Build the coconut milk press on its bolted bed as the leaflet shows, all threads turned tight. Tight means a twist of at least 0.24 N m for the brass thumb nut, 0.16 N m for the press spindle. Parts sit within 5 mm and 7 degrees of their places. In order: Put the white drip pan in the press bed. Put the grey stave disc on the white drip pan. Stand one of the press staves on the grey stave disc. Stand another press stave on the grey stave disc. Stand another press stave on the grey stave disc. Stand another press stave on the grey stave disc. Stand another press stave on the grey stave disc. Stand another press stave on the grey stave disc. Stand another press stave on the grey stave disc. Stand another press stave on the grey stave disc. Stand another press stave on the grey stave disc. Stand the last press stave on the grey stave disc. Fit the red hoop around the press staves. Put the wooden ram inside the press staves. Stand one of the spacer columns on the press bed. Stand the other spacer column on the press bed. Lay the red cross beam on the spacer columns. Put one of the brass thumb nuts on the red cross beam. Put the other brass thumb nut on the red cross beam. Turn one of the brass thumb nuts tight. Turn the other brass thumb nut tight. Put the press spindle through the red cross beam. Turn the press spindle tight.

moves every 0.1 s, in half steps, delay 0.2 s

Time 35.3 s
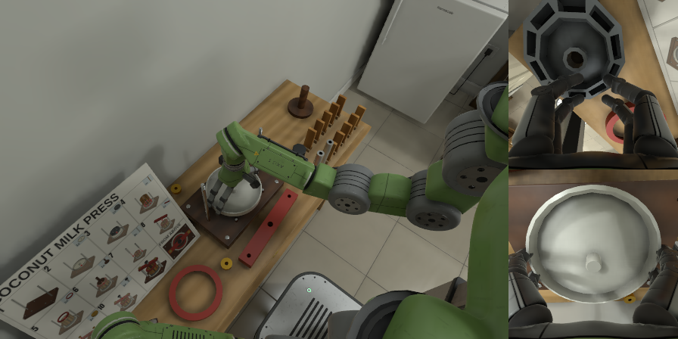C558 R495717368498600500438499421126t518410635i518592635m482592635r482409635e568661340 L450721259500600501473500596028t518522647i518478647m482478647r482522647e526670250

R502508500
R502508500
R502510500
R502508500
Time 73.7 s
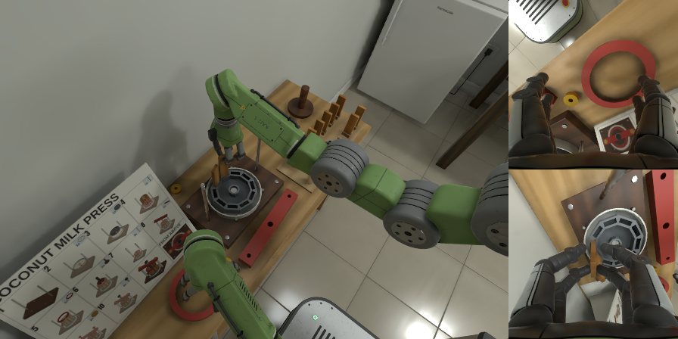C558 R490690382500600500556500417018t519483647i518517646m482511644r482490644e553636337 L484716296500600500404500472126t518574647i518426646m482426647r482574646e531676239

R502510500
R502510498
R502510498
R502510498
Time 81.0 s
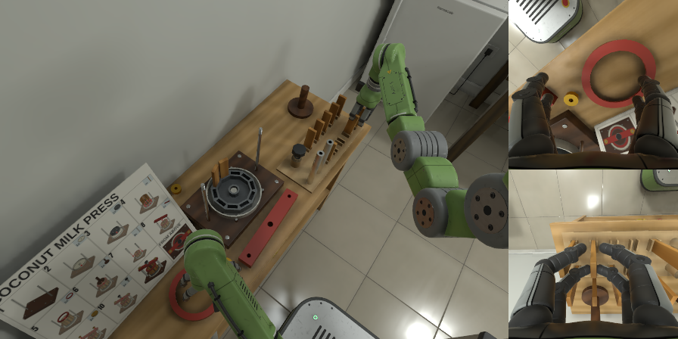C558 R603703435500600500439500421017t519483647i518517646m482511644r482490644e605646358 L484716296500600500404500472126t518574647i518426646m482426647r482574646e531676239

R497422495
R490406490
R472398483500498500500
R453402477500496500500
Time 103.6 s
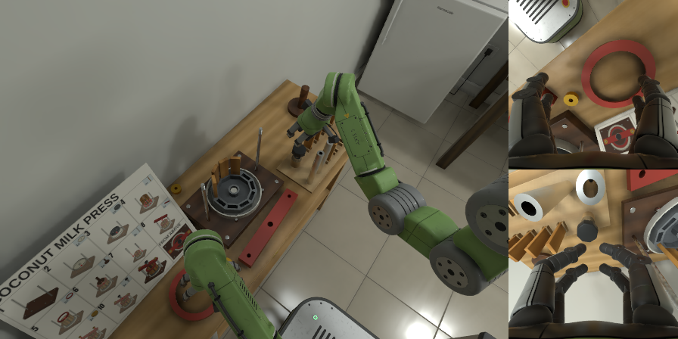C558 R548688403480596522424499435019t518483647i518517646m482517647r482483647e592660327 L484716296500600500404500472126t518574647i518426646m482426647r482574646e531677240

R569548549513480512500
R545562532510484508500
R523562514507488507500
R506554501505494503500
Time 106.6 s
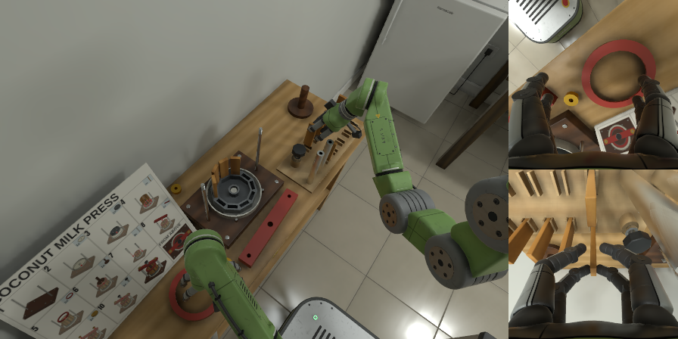C558 R561698417465590527439500421019t518483647i518517646m482510644r482490644e600666329 L484716296500600500404500472126t518574647i518426646m482426647r482574646e531677240

R407490435
R420492416
R432492404
R437490400
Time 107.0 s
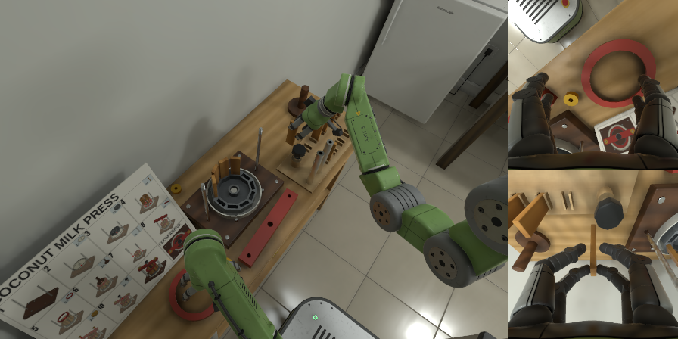C558 R543693411466590527439501421019t518483647i518517646m482510644r482490644e594665328 L484716296500600500404500472126t518574647i518426646m482426647r482574646e531677240

R437488400e497504454
R436486403e494498460
R429480412e485496475
R422478426e472494491
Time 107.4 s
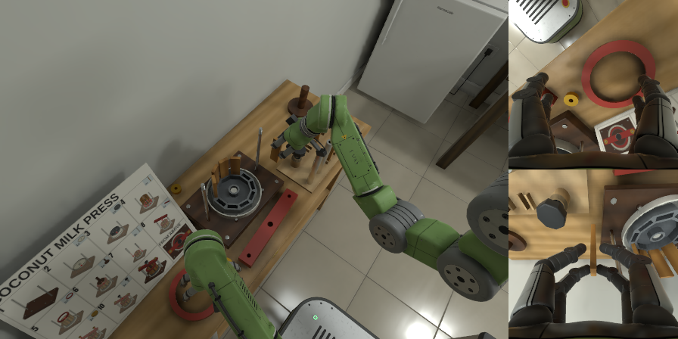C558 R528691388466590528439501421019t518483647i518517646m482510644r482490644e593667315 L484716296500600500404500472126t518574647i518426646m482426647r482574646e531677240

R422482457e459488508
R432490485e456486517
R455506501e470494514
R482518504e489504504
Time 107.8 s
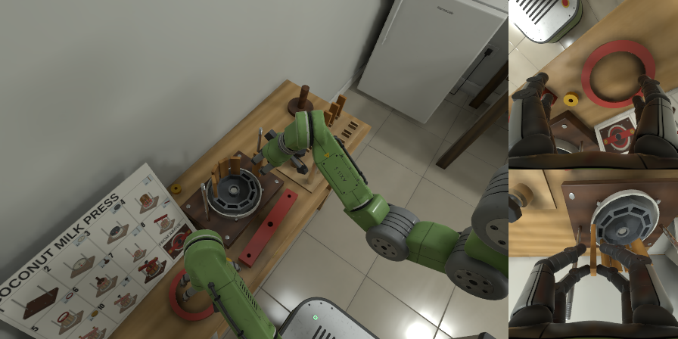C558 R514687376466590528439501421019t518483647i518517646m482510644r482490644e588666315 L484716296500600500404500472126t518574647i518426646m482426647r482574646e531677240

R498516500e500506500
Re500504500
hold
hold
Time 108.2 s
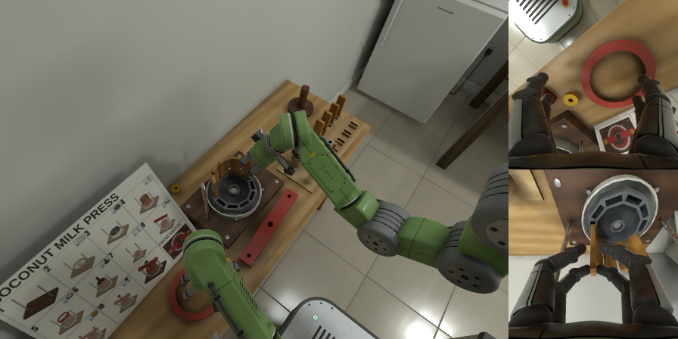C558 R508690376466590527439501421019t518483647i518517646m482510644r482490644e585665316 L484716296500600500404500472126t518574647i518426646m482426647r482574646e531677240

hold
hold
hold
hold
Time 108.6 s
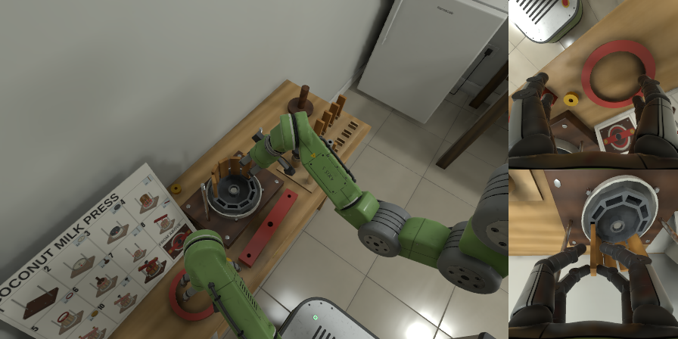C558 R508690376466590527439500421019t518483647i518517646m482510644r482490644e585666316 L484716296500600500404500472126t518574647i518426646m482426647r482574646e531677240

hold
hold
R504500499
hold
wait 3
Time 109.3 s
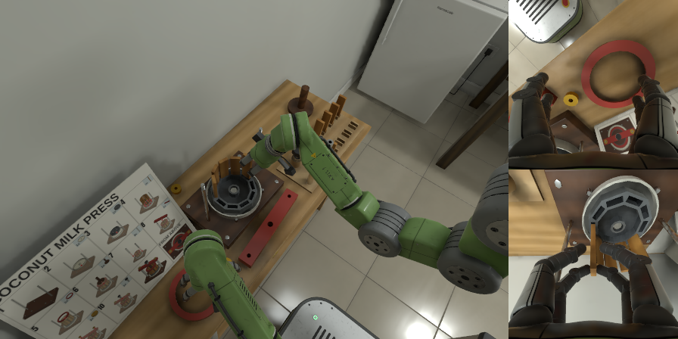C558 R509690376466590527439500421019t518483647i518517646m482510644r482490644e585666316 L484716296500600500404500472126t518574647i518426646m482426647r482574646e531677240

hold
R502504500
R502508500
R502510498
R502510498
R502510498
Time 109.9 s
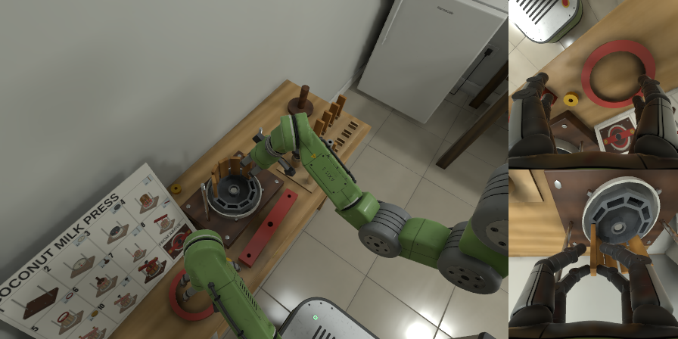C558 R509691377466590527439500421019t518483647i518517646m482510644r482490644e585666316 L484716296500600500404500472126t518574647i518426646m482426647r482574646e531677240

R502510500
R502510500
R500510498
R500510498
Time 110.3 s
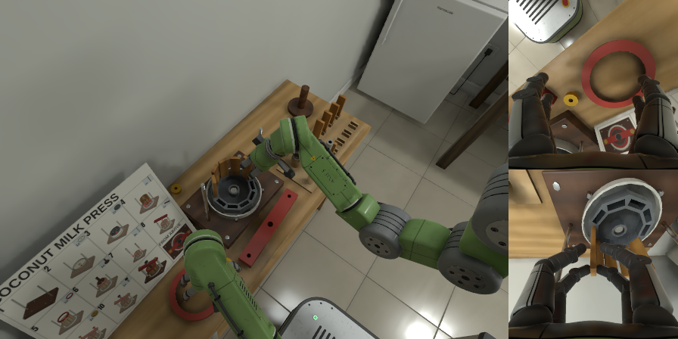C558 R509694377466590527439500421019t518483647i518517646m482510644r482490644e586667316 L484716296500600500404500472126t518574647i518426646m482426647r482574646e531677240

R502510498
R502510500
R502510498
R502508498
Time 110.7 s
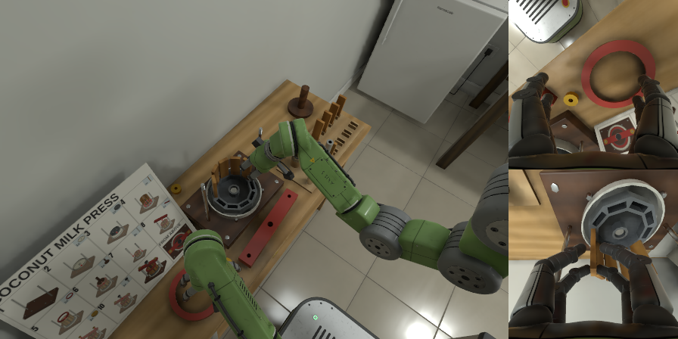C558 R509696377466590527439500421019t518483647i518517646m482510644r482490644e586668315 L484716296500600500404500472126t518574647i518426646m482426647r482574646e531677240

hold
hold
Rm500504499r500496499
Rm500507498r500493498
Rm500508498r500492498
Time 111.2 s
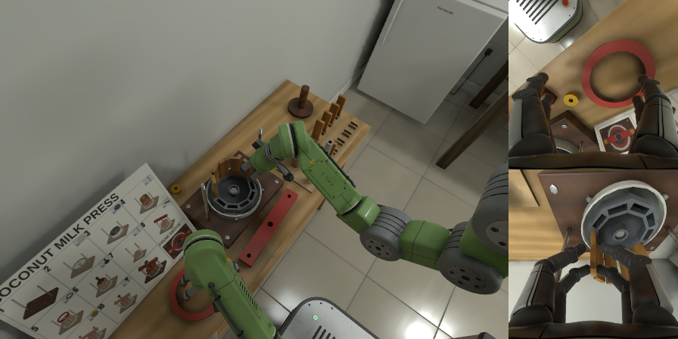C558 R509697376466590527439500421019t518483647i518517646m482510644r482490644e587669315 L484716296500600500404500472126t518574647i518426646m482426647r482574646e531677240

Rm500509499r500491499
Rm500506503r500494503
Rm500501503r500499503
Rm500498503r500502503
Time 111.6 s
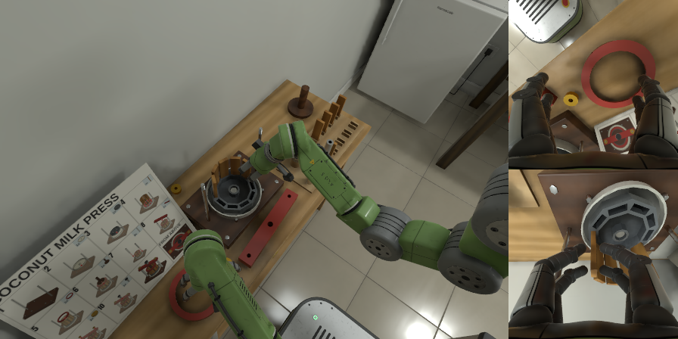C558 R509698376466590527439500421019t518483647i518517646m482518642r482482642e587669315 L484716296500600500404500472126t518574647i518426646m482426647r482574646e531677240

Rm500498502r500502502
hold
Rm500500501r500500501
hold
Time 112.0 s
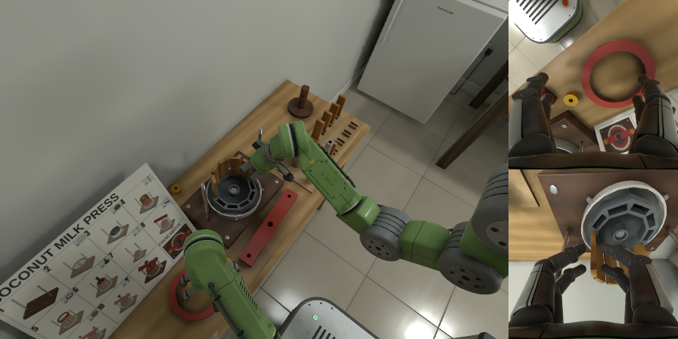C558 R509698376466590527439500421019t518483647i518517646m482520646r482480646e587669315 L484716296500600500404500472126t518574647i518426646m482426647r482574646e531677240

hold
R504478497t500501500i500499500m500499500r500501500
R507458494t500505498i500494498m500494498r500506498
R524458495t500501500i500500501m500498500r500502500
R547474501t500499501i500501501
R572490522500500502500t500497501i500503501m500501501r500499501
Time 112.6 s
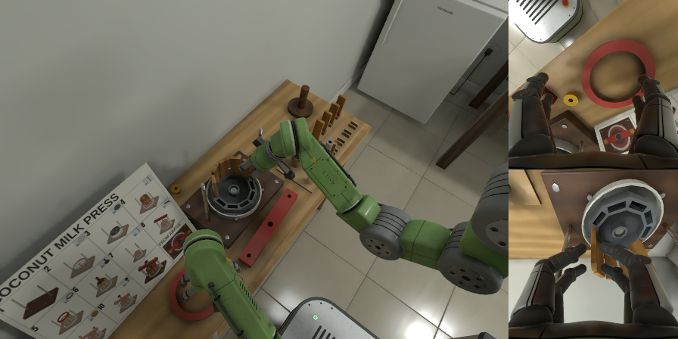C558 R509694376465590527439500421015t518484646i518516646m482518646r482482646e586668315 L484716296500600500404500472126t518574647i518426646m482426647r482574646e531677240

R587500546
R594504561502500502500
R593504569
R592502571
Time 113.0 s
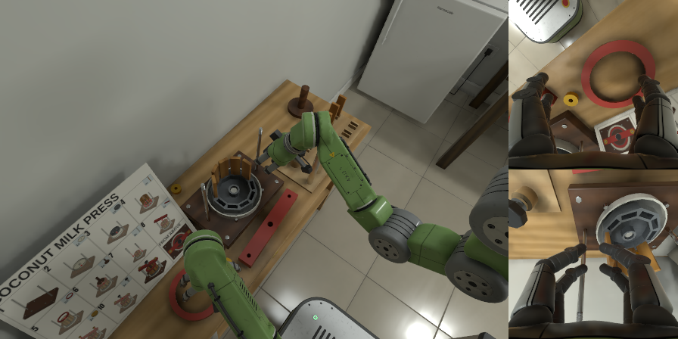C558 R522691381464589527439500421018t518483647i518517647m482517646r482483646e593668314 L484716296500600500404500472126t518574647i518426646m482426647r482574646e531677240

R588498572502502502500
R588496572
R590494572502500502500e515488534
R590492572e516484538
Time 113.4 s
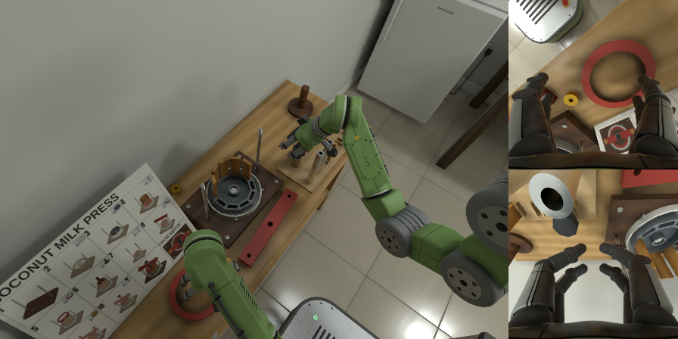C558 R541691396463589528439500421019t518483647i518517647m482517646r482483646e597668317 L484716296500600500404500472126t518574647i518426646m482426647r482574646e531677240

R590488572e517484544
R591486567504502501500e519484545
R592484561e522482540 Le498502500
R593484547
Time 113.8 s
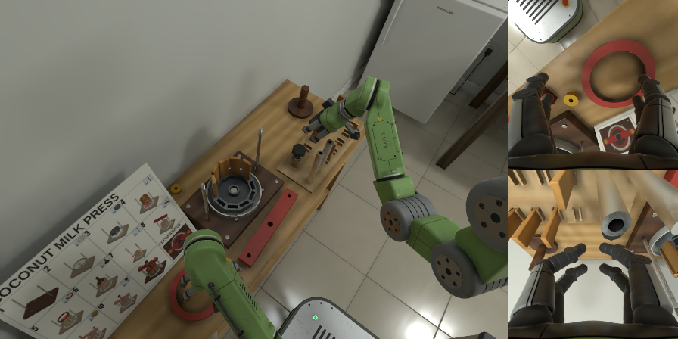C558 R559690411462588528439499420019t518483647i518517647m482517647r482483646e600665325 L484716296500600500404500472126t518574647i518426646m482426647r482574646e531677239

R587484525502500500500
R563492487
R534506448502500500500
R507532421
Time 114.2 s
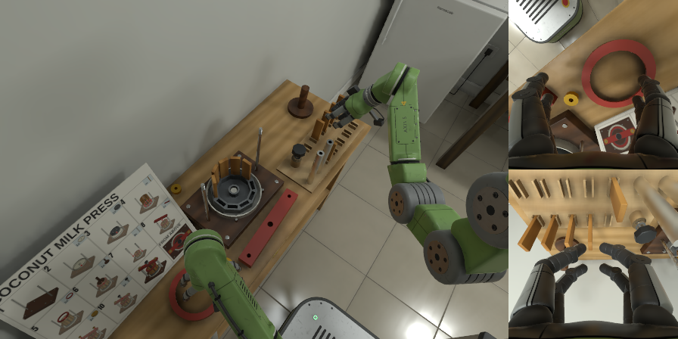C558 R578687422461587530439500421019t518483647i518517647m482517646r482483646e606662332 L484716296500600500404500472126t518574647i518426646m482426647r482574646e531677240

R489554416500500502500
R483568436
R489566464500500500500e499534453
R495554485e498538480 Le502494498
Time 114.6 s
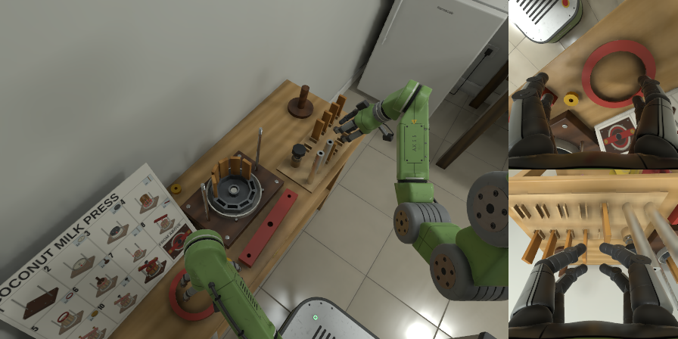C558 R581693409460587531439500421019t518483647i518517647m482517646r482483646e607667318 L484716296500600500404500472126t518574647i518426646m482426647r482574646e531677240

R499540494e498534492
R502518500e500520502 Le500494500
hold
hold
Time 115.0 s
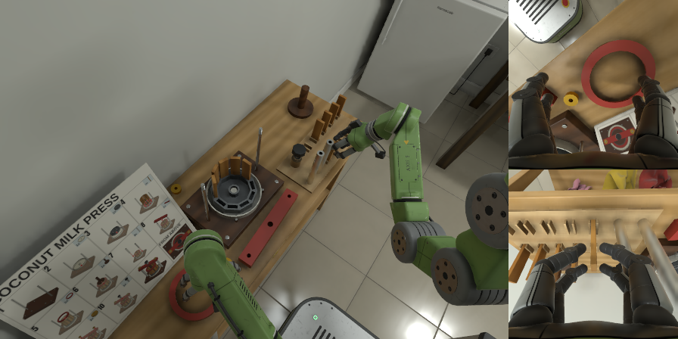C558 R579704404461587531439501421019t518483647i518517647m482517646r482483646e607674312 L484716296500600500404500472126t518574647i518426646m482426647r482574646e531676240

hold
hold
hold
R500500498
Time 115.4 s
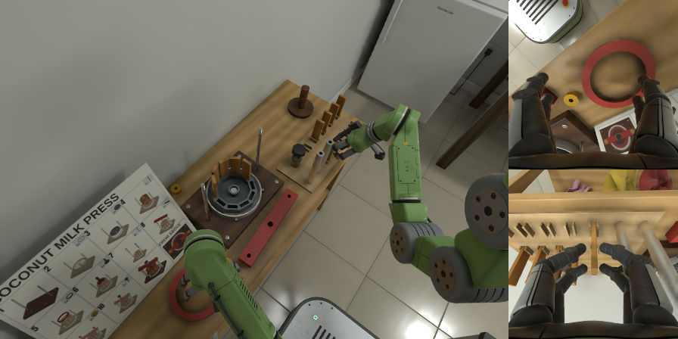C558 R580705404461587531439500421019t518483647i518517647m482517646r482483646e607676312 L484716296500600500404500472126t518574647i518426646m482426647r482574646e531676239

hold
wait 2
Rm500484494r500516494
Rm500483493r500517493
Rm500484493r500516493
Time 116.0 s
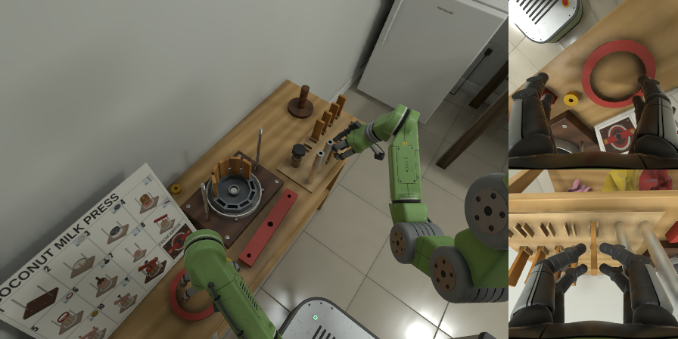C558 R579706404460587531439500421019t518483647i518517647m482517646r482483646e607676312 L484716296500600500404500472126t518574647i518426646m482426647r482574646e531676239

Rm500484492r500516492
hold
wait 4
R500476498
R498450500
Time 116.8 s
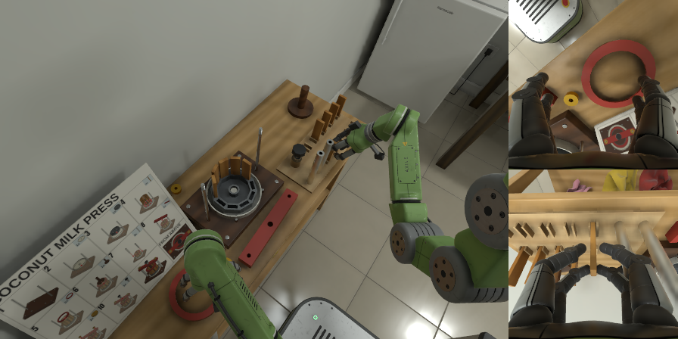C558 R579706404460587531439500421019t518483647i518517647m482510644r482490644e607676312 L484716296500600500404500472126t518574647i518426646m482426647r482574646e531676239

R493424516
R486412533
R478404551
R471406561
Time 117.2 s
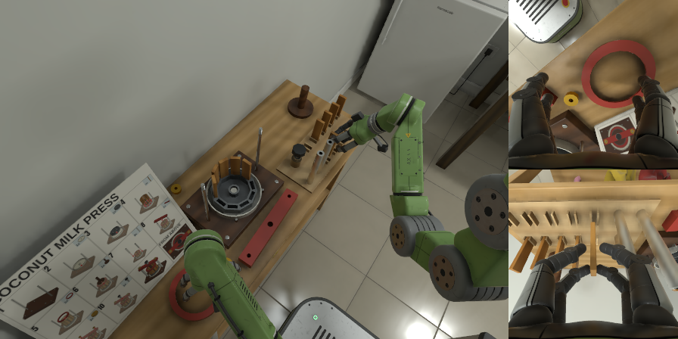C558 R578695407460586531439501421019t518483647i518517647m482510644r482490644e607673316 L484716296500600500404500472126t518574647i518426646m482426647r482574646e531676239

R464408564
R459408561
R450408557
R443410550
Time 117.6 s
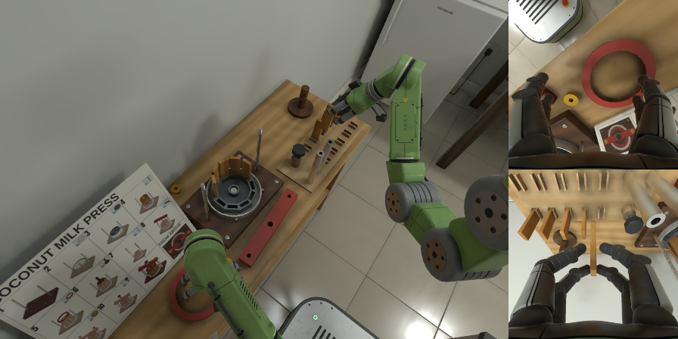C558 R572676420461587530439500421019t518483647i518517647m482510644r482490644e604664333 L484716296500600500404500472126t518574647i518426646m482426647r482574646e531677239

R433412534
R425414513
R417424484
R414434460
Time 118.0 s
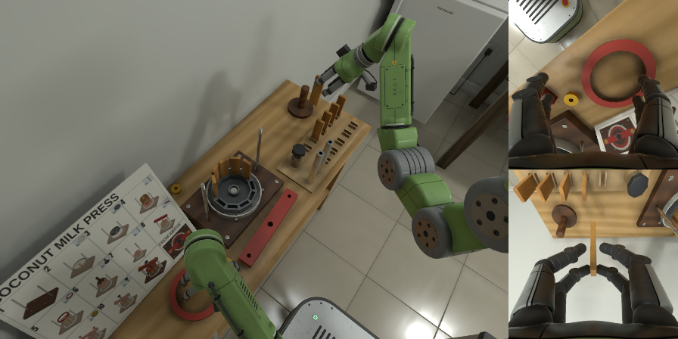C558 R559658429461587530439500421019t518483647i518517647m482510644r482490644e598651349 L484716296500600500404500472126t518574647i518426646m482426647r482574646e531677239

R416448437
R419460422
R425472411
R430478406
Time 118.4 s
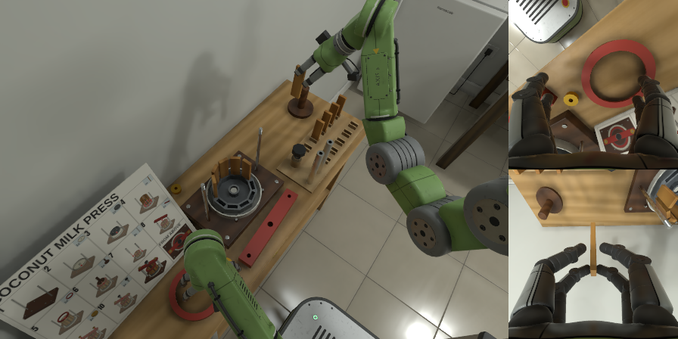C558 R541646420461587531439501421019t518483647i518517647m482510644r482490644e588644349 L484716296500600500404500472126t518574647i518426646m482426647r482574646e531677239

R432482404e475494446
R433486401e480488439 Le500496500
R435490401e482490440
R435496401
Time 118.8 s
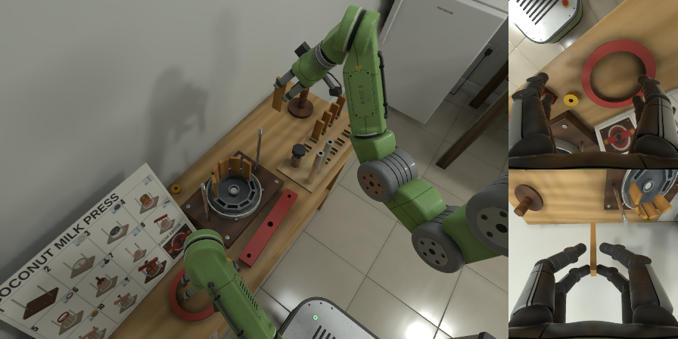C558 R527641401461586531439501421019t518483647i518517647m482510644r482490644e582643339 L484716296500600500404500472126t518574647i518426646m482426647r482574646e531676239

R433500401e479498447 Le498502500
R434506403
R434516405
R435526409
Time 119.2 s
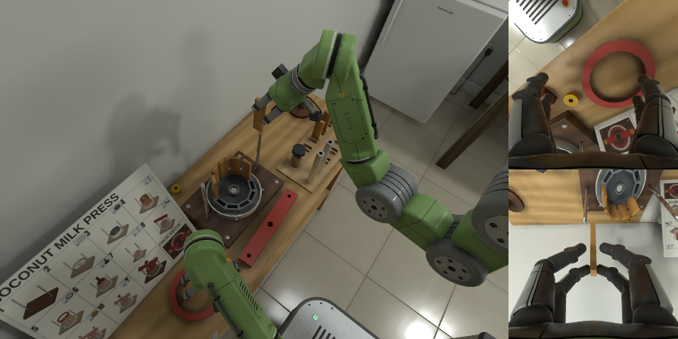C558 R513641381461586531439501421019t518483647i518517647m482510644r482490644e578642327 L484716296500600500404500472126t518574647i518426646m482426647r482574646e531676239

R436542415
R440560424
R447580441
R458594455
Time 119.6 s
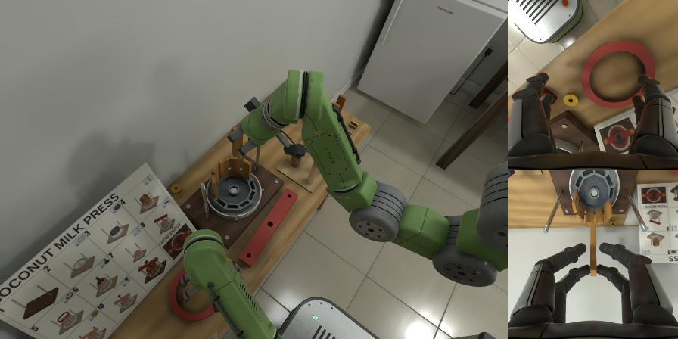C558 R499648362461587531439501421019t518483647i518517647m482510644r482490644e573646318 L484716296500600500404500472126t518574647i518426646m482426647r482574646e531676239

R471606469
R482610481
R490610490
R497602495
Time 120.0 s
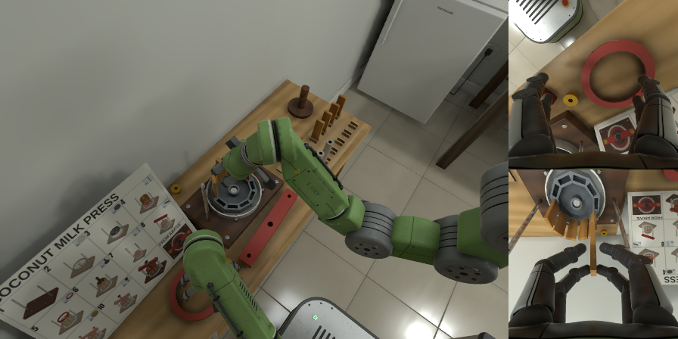C558 R491669354461587531439501421019t518483647i518517647m482510644r482490644e573658312 L484716296500600500404500472126t518574647i518426646m482426647r482574646e531676239

R499582496500500502500
R502556498
R502528500
hold
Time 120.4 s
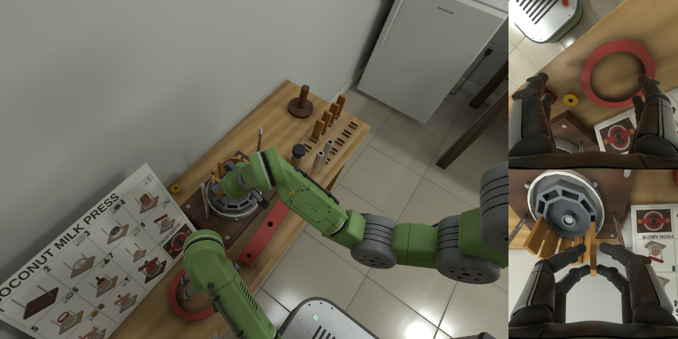C558 R490688353461587531439501421019t518483647i518517647m482510644r482490644e578668309 L484716296500600500404500472126t518574647i518426646m482426647r482574646e531676239

hold
hold
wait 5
R504498499
hold
